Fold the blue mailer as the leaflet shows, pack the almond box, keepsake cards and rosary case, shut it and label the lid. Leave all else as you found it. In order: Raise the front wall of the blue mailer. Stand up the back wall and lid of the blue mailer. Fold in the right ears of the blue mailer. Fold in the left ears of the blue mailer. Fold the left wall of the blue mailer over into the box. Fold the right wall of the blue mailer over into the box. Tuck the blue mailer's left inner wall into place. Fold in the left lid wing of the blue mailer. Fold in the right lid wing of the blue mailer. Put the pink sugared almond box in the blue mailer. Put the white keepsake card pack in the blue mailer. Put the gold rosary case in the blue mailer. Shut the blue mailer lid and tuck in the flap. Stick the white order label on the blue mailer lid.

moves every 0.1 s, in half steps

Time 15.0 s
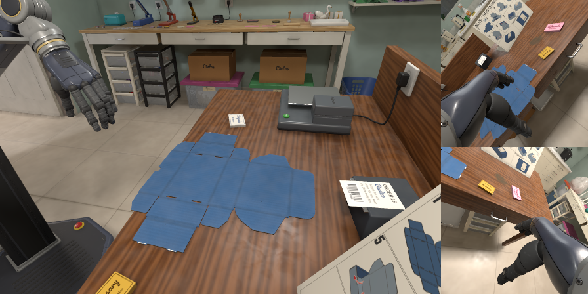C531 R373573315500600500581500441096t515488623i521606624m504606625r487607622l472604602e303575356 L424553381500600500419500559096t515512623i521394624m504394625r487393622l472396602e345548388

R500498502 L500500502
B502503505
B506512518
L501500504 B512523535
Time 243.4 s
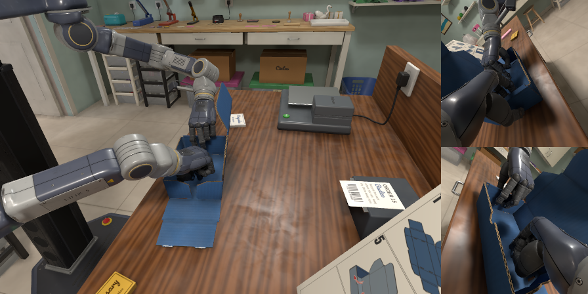C531 R481603388518596521561473574000t521544580i517551625m506544574r490540566l478539560e394572318 L480598419501598481510519598009t516476624i523453621m503453620r490459557l480461555e439553514

Lt499499499i500496501m499495503
Lt499498499i500493501m499490505
Li500493501m499489505
Li501493502m500489504
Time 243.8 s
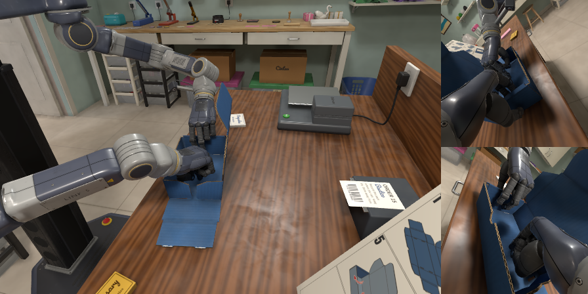C531 R481603388518596521561473574000t521544580i517551625m506544574r490540566l478539560e394572318 L480598420501598482510518598016t515474623i523446622m502442625r490458558l480460556e439552514

Li503492503m500493502
Li503496502m499497500
Ri499502500 Lm499501499
hold
hold
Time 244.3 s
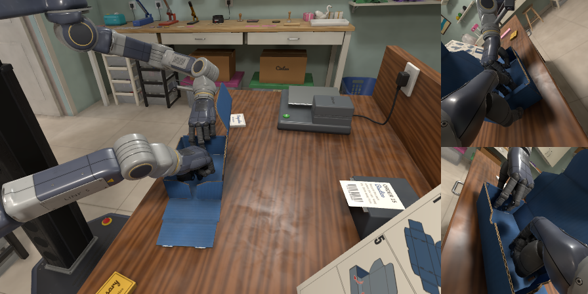C531 R481603388518596521561473574000t521544580i517551625m506544574r490540566l478539560e394572318 L480598420502598482511518598020t514474623i527440625m501439625r490458558l480460556e439552514

hold
L501520508
L501512506
L501504504
L502498502e504492501
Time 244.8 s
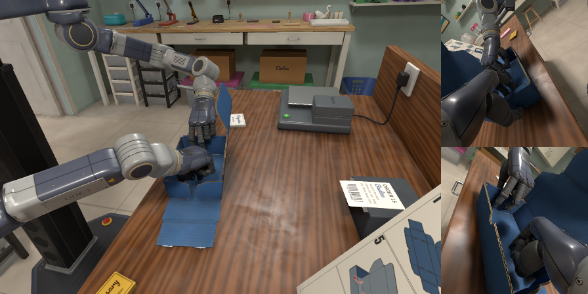C531 R482603388518596521561473574000t521544580i517550625m506544574r490540566l478539560e394572317 L480597420500599483510517598020t514474623i527440625m501439625r490458560l480461556e440552514

Ri499504501 L502492500
L500486498
L498490498t499502501i497499500m502500500
Ri499505501 Lt499503501m502499500
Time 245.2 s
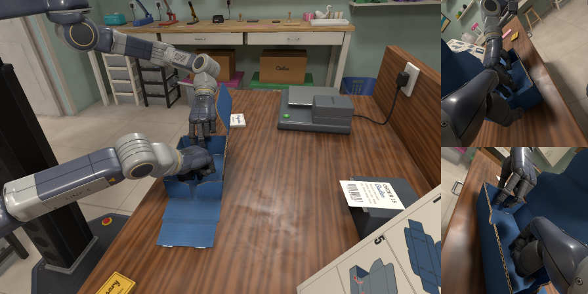C531 R482603388517596521562473574000t521544580i517549625m506544574r490540566l478539560e394572317 L480595420499598483510517598021t514475623i526440625m501439625r490459561l480461556e440550515

Lt499503501i497498501m502499500
Ri499505501 Li497499500
Lt500502500i498499500m501500500
Ri499506501 Lt500501500
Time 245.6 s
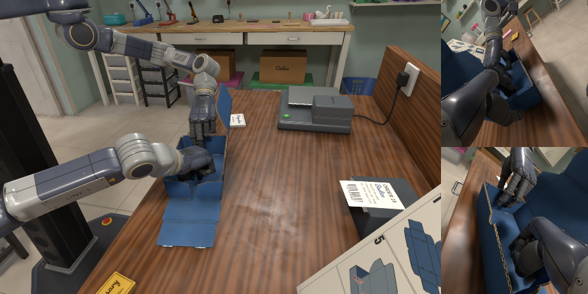C531 R482603388517596521562473574000t521544580i517550625m506544574r490540566l478539560e394572317 L480595420499598483510518598026t513478624i521438625m504438625r490459561l480461556e440550515

L500500498
hold
Ri499506501
L500500500
Ri499507501
hold
R496512497 L500490498506500501500t502499500i502491500m502491500r500501505l500500503
